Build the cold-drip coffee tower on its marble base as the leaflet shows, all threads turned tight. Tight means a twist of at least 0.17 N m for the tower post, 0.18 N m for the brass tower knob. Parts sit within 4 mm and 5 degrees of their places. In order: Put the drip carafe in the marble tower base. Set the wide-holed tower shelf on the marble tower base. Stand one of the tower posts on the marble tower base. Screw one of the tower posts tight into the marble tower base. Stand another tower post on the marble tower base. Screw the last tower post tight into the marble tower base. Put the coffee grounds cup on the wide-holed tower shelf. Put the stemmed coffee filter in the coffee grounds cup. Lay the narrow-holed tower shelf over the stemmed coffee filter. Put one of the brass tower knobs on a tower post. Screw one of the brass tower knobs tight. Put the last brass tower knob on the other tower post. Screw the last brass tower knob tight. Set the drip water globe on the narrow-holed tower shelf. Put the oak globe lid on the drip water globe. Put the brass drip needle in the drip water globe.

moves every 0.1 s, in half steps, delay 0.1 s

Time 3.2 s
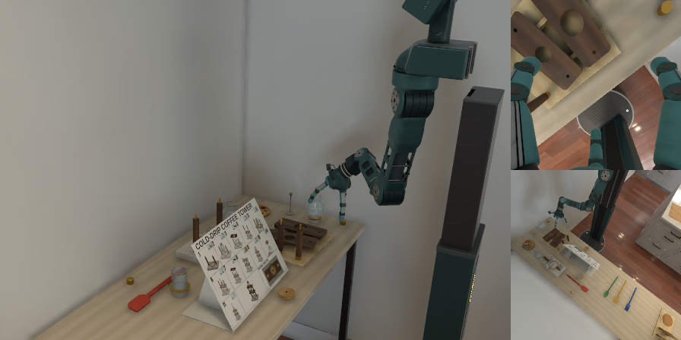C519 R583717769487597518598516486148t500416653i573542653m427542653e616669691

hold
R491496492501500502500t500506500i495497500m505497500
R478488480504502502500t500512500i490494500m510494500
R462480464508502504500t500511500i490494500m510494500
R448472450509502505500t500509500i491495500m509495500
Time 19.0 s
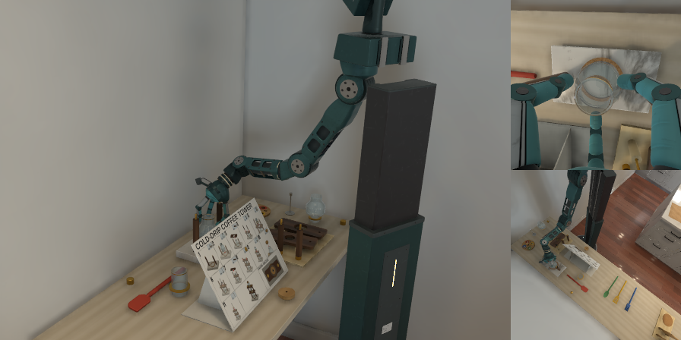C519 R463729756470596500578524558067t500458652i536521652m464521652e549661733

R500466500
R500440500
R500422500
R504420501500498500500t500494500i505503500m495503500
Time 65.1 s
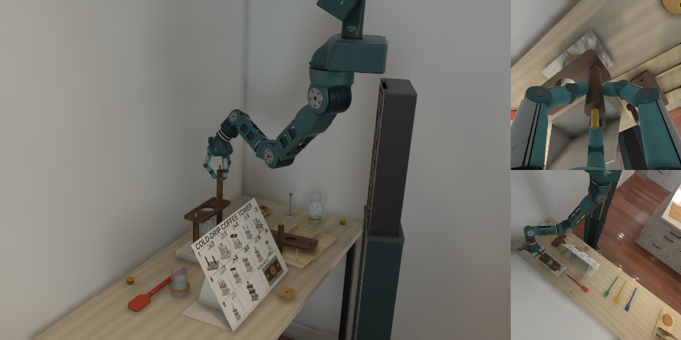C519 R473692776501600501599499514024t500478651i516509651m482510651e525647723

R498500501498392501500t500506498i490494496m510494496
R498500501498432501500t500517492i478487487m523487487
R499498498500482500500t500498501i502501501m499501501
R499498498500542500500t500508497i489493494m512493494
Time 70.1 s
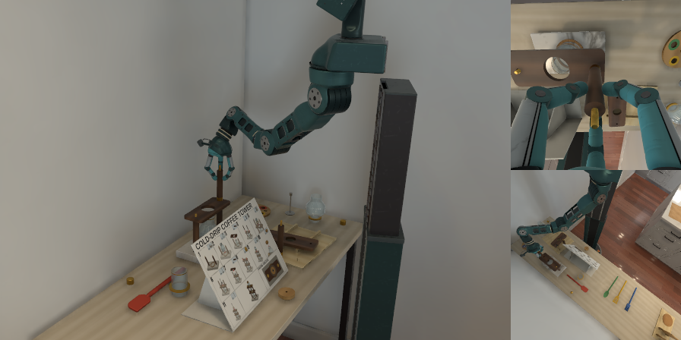C519 R473692776500600500580500559023t500479652i516509652m483510652e522638730

R500500500500542500500t500524486i470483476m530483477
R500500500502588499500t500525485i469482474m532482474
R499498498502612499500t500524486i470483476m531482475
R499496498500616500500m531482476
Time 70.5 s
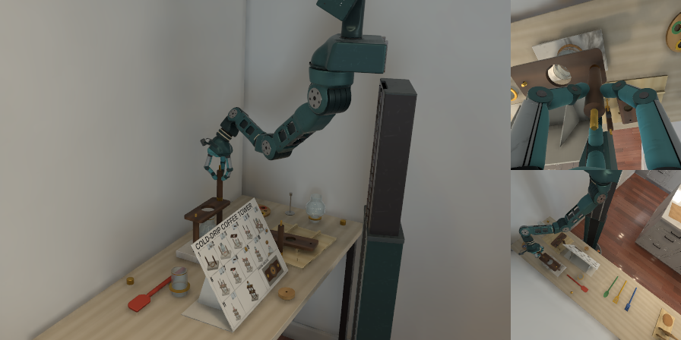C519 R473692775501600500599499514017t500482650i513508650m486508650e525646724

R498496501500614500500t500523487
R498496501501606502500t500518490i476486483m524486483
R498496501503568501500t500506497i491495495m509495495
R498496501503520501500t500499500i501500500m499500500
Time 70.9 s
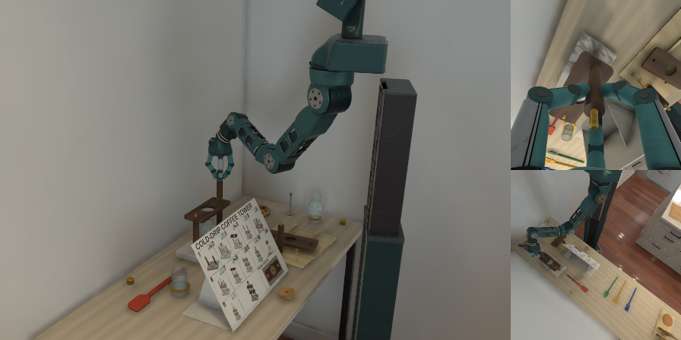C519 R473692775500600499585500448018t500481650i514508650m485509650e526653716

R498498501502458499500t500499500
R499498503499412498500t500498500i501501500m499501500
R499500503499390498500
R501500502498384501500t500498503i504502502m497502502
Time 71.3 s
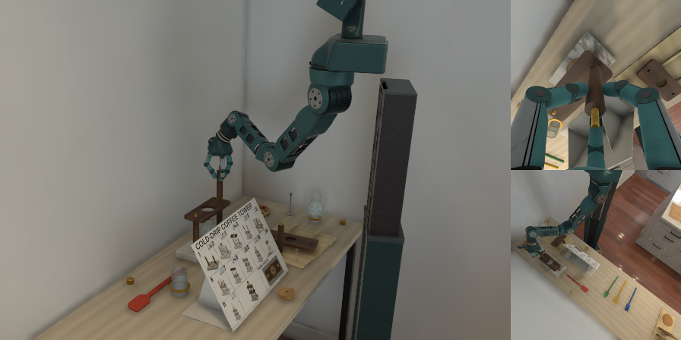C519 R473692776501600500600499493023t500479650i516509651m482510651e526649721

R500500500498382501500t500500501i498499499m503498499
R499500498498392501500t500507498i489494495m512493495
R499500498498432501500t500517491i477486486m524486486
R499498498498480501500t500525486i469482477m532481476
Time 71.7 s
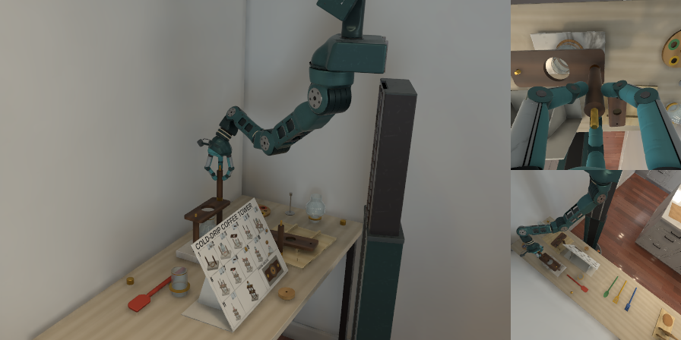C519 R473692776500600500581500559019t500481651i514508650m485509651e522638730

R500498500500542500500t500523487i471483478m530482477
R499498498502588499500t500516492i478487486m524486485
R501498497502610499500t500517491i477487485m525486483
R499498498500614500500i477487484
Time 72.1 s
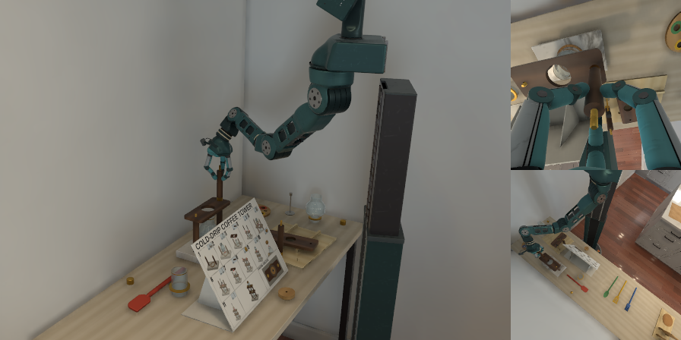C519 R473692776501600500599499515018t500481650i513508650m485509651e525646724

R499498498501616502500t500520489i473485481m528484480
R497498499501608502500t500523487i470483477m531482476
R498498501503570501500t500524486i469482475m533481474
hold
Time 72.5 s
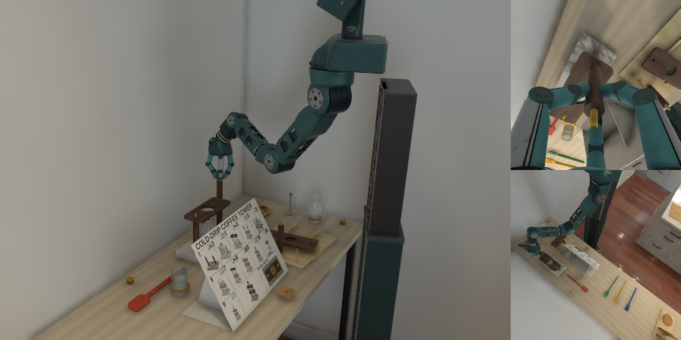C519 R473692775500600499585500447017t500482650i513507650m485509651e526653716

hold
R496498501500500500500
hold
hold
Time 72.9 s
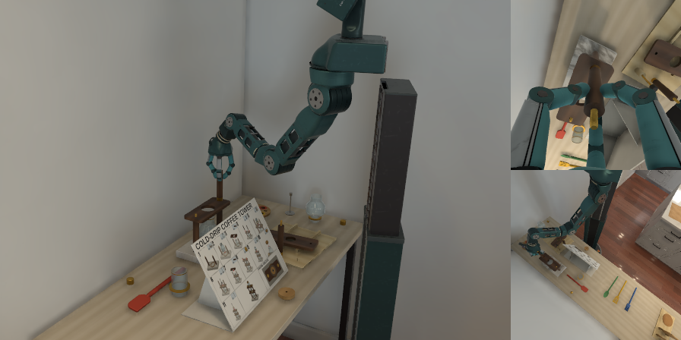C519 R473692775500600500584500445017t500482650i513507650m485509651e526653715

R500500500500500500500
hold
hold
hold
R498498501500498500500t500520489i473485480m529484479
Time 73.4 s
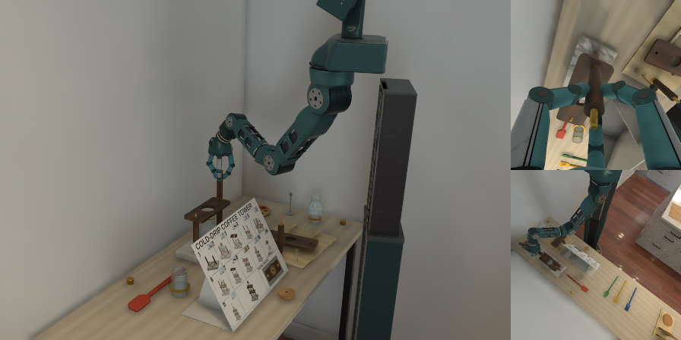C519 R473692775500600500584500445017t500482650i513507650m485509651e526653715

R496498501500490500500t500509496i488493493m513492493
R498498501500454500500t500499500i500500501m500500501
R498498501500412500500t500499500i501500500m499500500
R498500501500388500500t500499500i501500500m499501500
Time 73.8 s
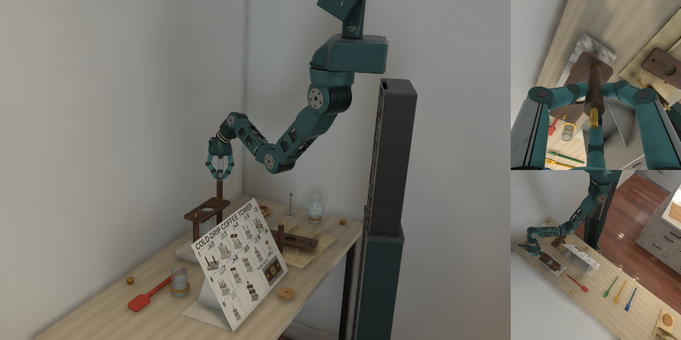C519 R473692775501600500596499473021t500480651i515509651m483510652e526651719

R498500501500384500500t500501499i498499499m501499499
R500500500500386500500i498499499
R500500500499394503500t500501500i496498498m505497498
R500498500499432503500t500512495i483490490m519489489
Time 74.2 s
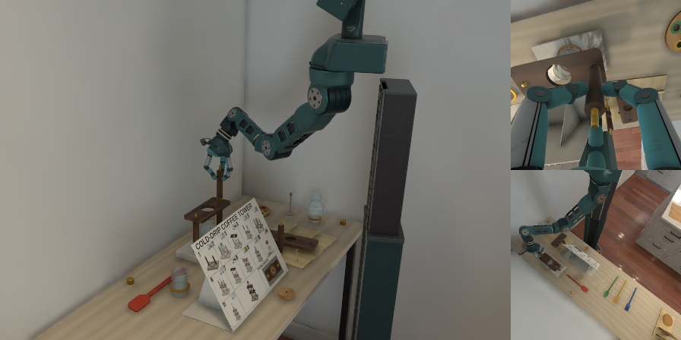C519 R473692775500600500586499551022t500480650i515509651m484509651e523640729

R500498500500480500500t500523488i471483479m529483479
R498498501502542499500t500524487i470483477m529483478
R500498500500588500500t500517491i477487485m522487485
R499498498500612500500t500518491i477486484m524486484
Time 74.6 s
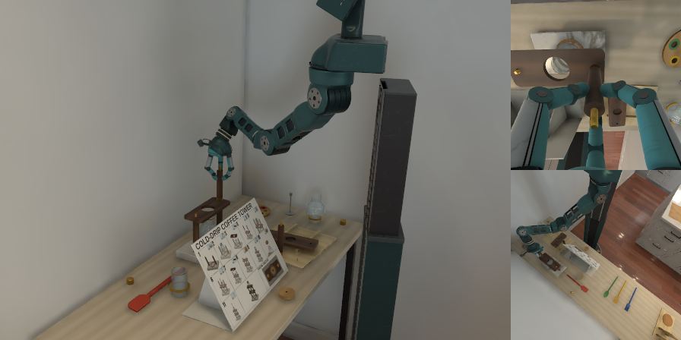C519 R473692776501600500594500534018t500481650i514508650m486508651e524643726

R498498501500616500500t500521488i474484480m527484480
R498498501502616499500t500524486i470483477m529483477
R498498501503608501500t500519490i476486483m524486483
R498498501503568501500t500507497i491495495m509495495
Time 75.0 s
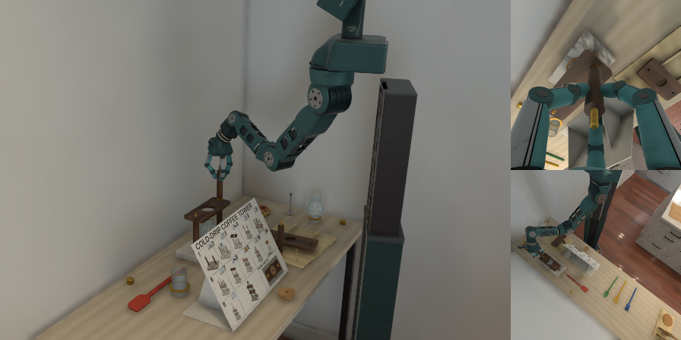C519 R473692775500600499590499456017t500482650i514508650m486508651e526652717

R498498501503518501500t500499500i501500500m499500500
R499498503500458500500t500498500
R499500503499412498500t500498500i501501500m499501500
R499500503499388498500t500498500i501501500m499501500
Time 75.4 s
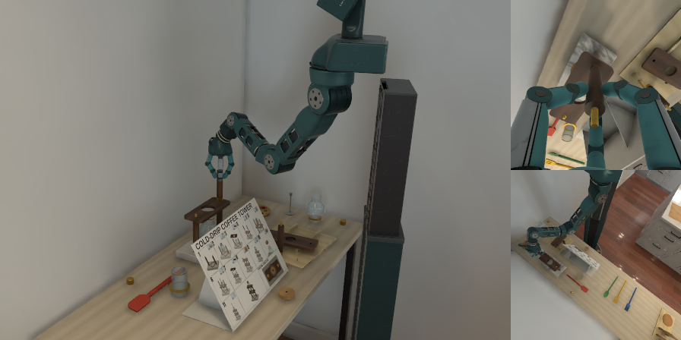C519 R473692775501600500596499474023t500479651i516509651m483510651e526651719

R500500500500384500500t500501500i499499500m502499500
R500500500498384501500t500503500m503498499
R500500500498392501500t500499502i500500501m499501501
R499498498498430501500t500501500i496498498m504497498
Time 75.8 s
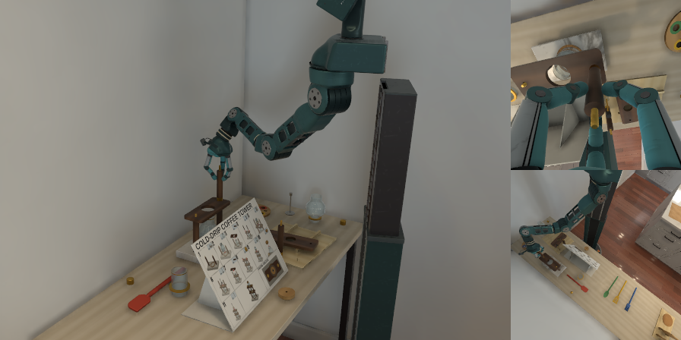C519 R473692776501600501586499551023t500479651i516509652m483510652e523640729

R500498500498480501500t500512494i482490489m519489489
R500500500500542500500t500523487i471483478m531482478
R500500500500588500500t500519490i475486483m526485482
R499498498500612500500t500518491i477487484m525486483
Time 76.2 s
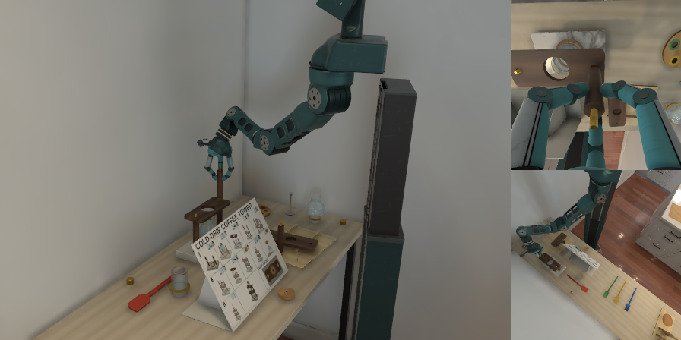C519 R473692776501600500594499534018t500481650i513508650m485508651e524643727

R499498498500616500500t500520489i474485481m527484480
R497498499503616501500t500523486i471483477m530482476
R498498501503608501500t500519490i476486483m525485482
R498498501503568501500t500506497i491495495m509495495
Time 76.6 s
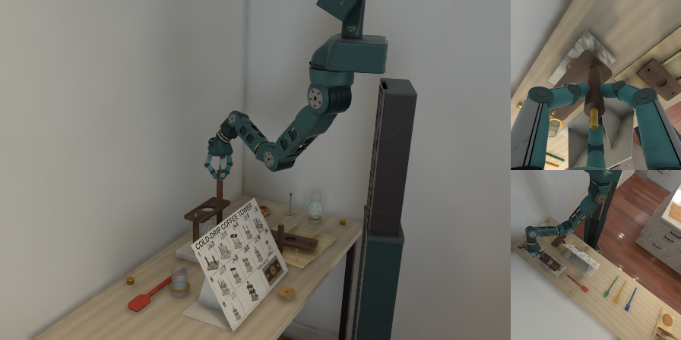C519 R473692775500600499590500456017t500481650i513508650m485508651e526652717

R496498501500518500500t500499500i501500500m499500500
R496498501500458500500t500498500
R499498503500412500500t500498500i501501500m499501500
R501500502500388500500t500498500m499501499
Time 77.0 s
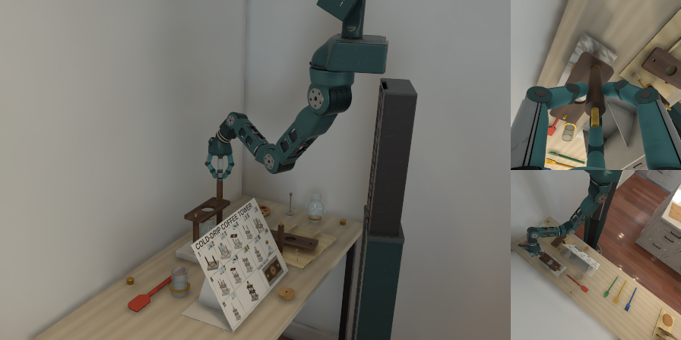C519 R473692775500600500596500473023t500479650i516509651m483510651e526651719

R500500500500384500500t500498502i503502501m498501501
R500500500500384500500i504502502m497502501
R499500498498392501500t500499502i500500502m500500502
R499498498498430501500t500504501i498499501m503498501
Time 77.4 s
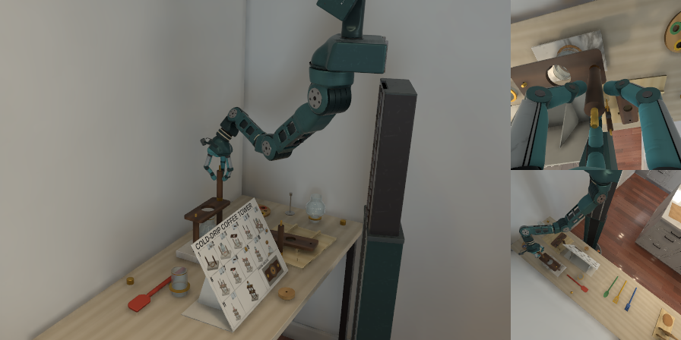C519 R473692776500600501586499551028t500477652i519511653m481511652e523640729

R500498500498480501500t500504499i495497498m505497498
R500500500500542500500t500514494i483490491m517490491
R502500499500590500500t500502500i499500500m501499500
R502500499500612500500t500503499i498499499m504498498
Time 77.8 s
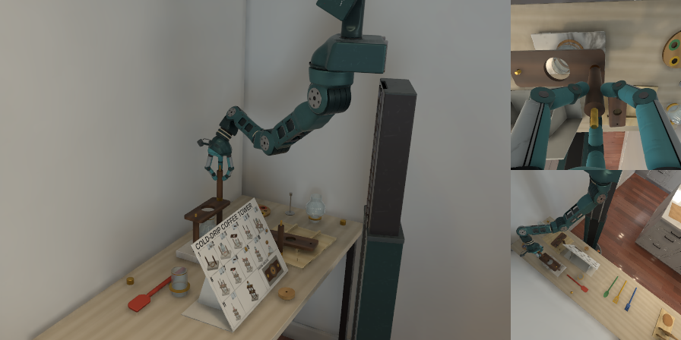C519 R473692776500600500594500534020t500481652i514508651m484509652e524644726

R499500498500614500500t500508497i492495496m511494495
R499500498500614500500t500514493i485491491m517490490
R497500499500608500500t500512495i487493493m514491492
R498498501501570502500t500510495i489494494m513492493
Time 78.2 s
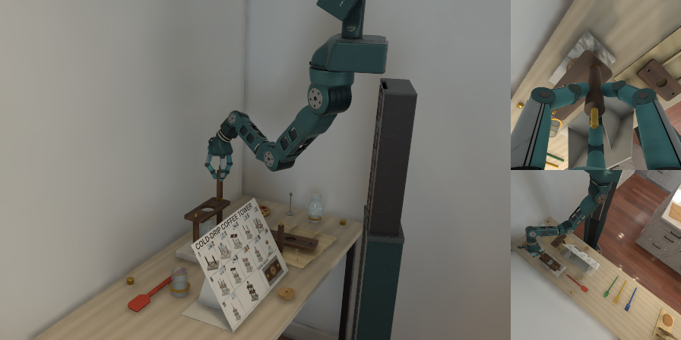C519 R473692775500600499590499456019t500482652i514508651m484509652e526652717

R498498501503528501500t500509496i490494495m512493494
hold
Rt500507497i492495496m510494495
Rt500506498i493496497m508495496
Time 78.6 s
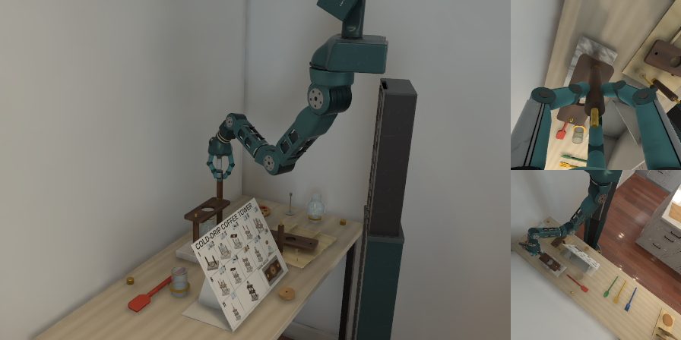C519 R473692775500600500584500445019t500482652i514508651m484509652e526653715

Rt500502499i498499499m503498499
R498498501500490500500t500499500i501500500m499500500
R498500501499452498500
R500500500497412499500t500498500i501501500m499501500
R500500500498390501500t500498500i502501500m498501500
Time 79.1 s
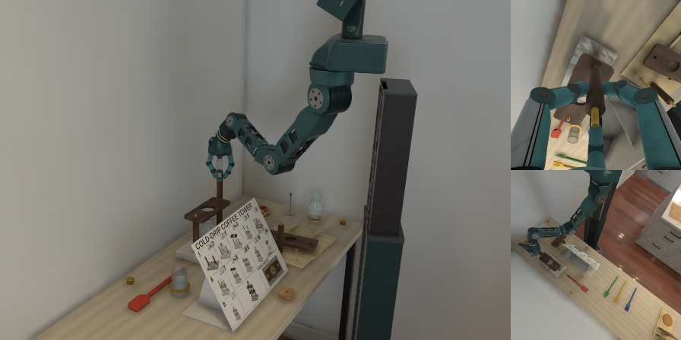C519 R473692775501600500593499464023t500480652i516509652m482510652e526651719

R501500502498384501500m499501500
R501500502500384500500
R498498501500392500500t500503500i499499500m503499500
R497500499499432503500t500504499i496497498m505497498
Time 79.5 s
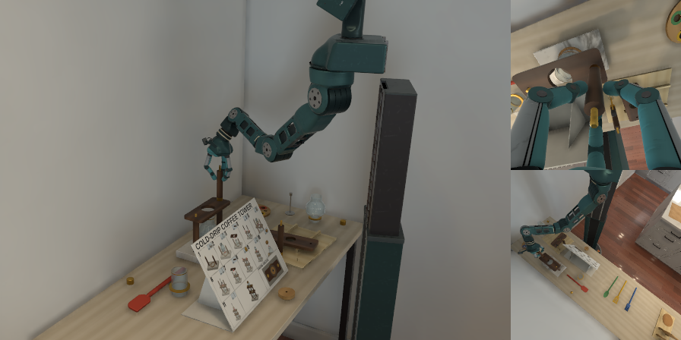C519 R473692776501600500590499544026t500478652i517510652m481511652e523640729

R499500498498482501500t500513494i484491491m516491491
R502500499500542500500t500516492i480489488m521488487
R502500499502588499500t500512494i485491492m516491491
R502498499502612499500t500513494i484491491m518490490
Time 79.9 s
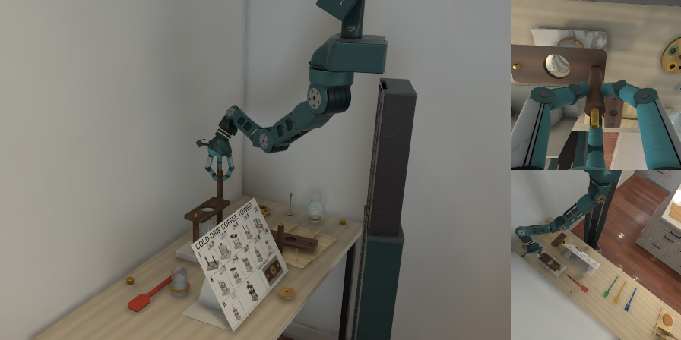C519 R472692776500600500590500544018t500482651i514508650m484509651e524643726

R502498499500616500500t500516492i480489488m521488487
R500498500501614502500t500518491i478487486m523486485
R500498500501606502500t500515493i482489489m519489489
R500498500503570501500t500505498i494496497m507496497
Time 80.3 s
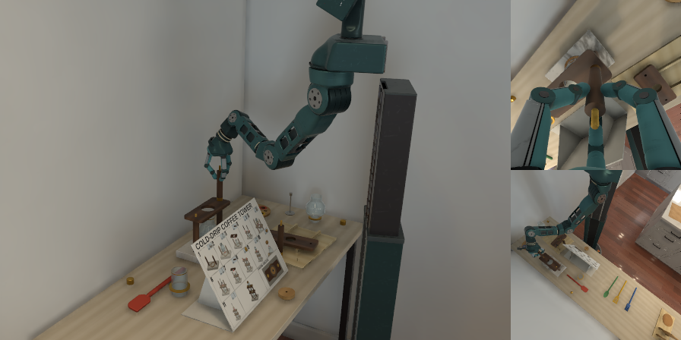C519 R473692775500600499594500465018t500483651i514508651m484509651e526652717

R498498501502520499500t500499500i501500500m499500500
R498498501499458498500t500498500i501501500
R500500500499412498500t500498500i501501500m499501500
R500500500500390500500t500498500i502501500m498501500
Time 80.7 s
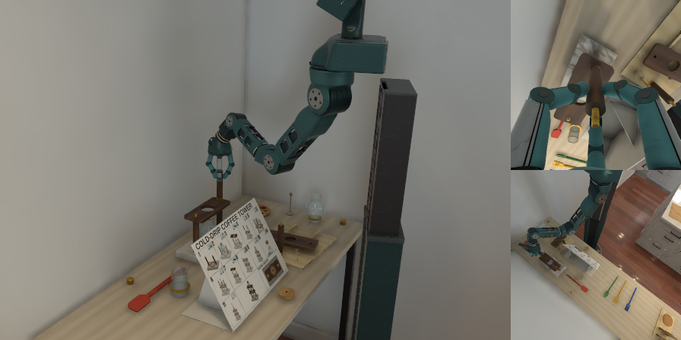C519 R473692775501600500593499465023t500480652i516509651m483510652e526651719

R500500500499384503500t500500499i500500499m500500499
R500500500498384501500
R500498500500392500500t500501501i500500501m501499501
R500498500500432500500t500502500i497498499m504498499
